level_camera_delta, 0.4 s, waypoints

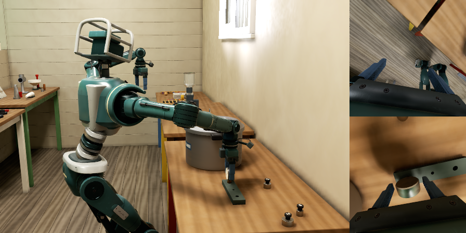R 233 566 1488, 0 100 0, 7 0 -100, 76. L -212 278 2243, 0 100 0, 49 0 -87, 110. Base. Camera 629, 0 20 98, 100 1 0

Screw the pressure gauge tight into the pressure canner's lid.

R499500499500500500460 L500500500 B500500500
